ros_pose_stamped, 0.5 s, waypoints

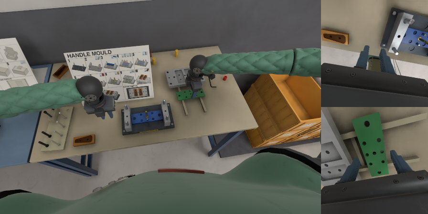R 633 -269 910, 1 0 -100, -100 -4 -1, 74. L 489 180 1008, 0 0 -100, 0 -100 0, 26. Base. Head -9 60. Camera 130 -11 1655, 49 -8 -87, -15 -99 0
right_pose: {position: {x: 0.6327, y: -0.2694, z: 0.9097}, orientation: {x: -0.721, y: 0.693, z: -0.001, w: 0.003}}
right_gripper: {position: 0.0739}
left_pose: {position: {x: 0.4888, y: 0.1803, z: 1.0077}, orientation: {x: 1.000, y: -0.002, z: 0.001, w: 0.001}}
left_gripper: {position: 0.0264}
base: {forward: 0.0000, left: 0.0000, turn_left: 0.000}
head: {pan: -0.154, tilt: 1.041}

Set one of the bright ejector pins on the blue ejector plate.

right_pose: {position: {x: 0.6327, y: -0.2686, z: 0.9101}, orientation: {x: -0.721, y: 0.693, z: -0.001, w: 0.003}}
left_pose: {position: {x: 0.4538, y: 0.3799, z: 1.0072}, orientation: {x: 1.000, y: -0.002, z: 0.000, w: 0.000}}
head: {pan: -0.153, tilt: 1.040}
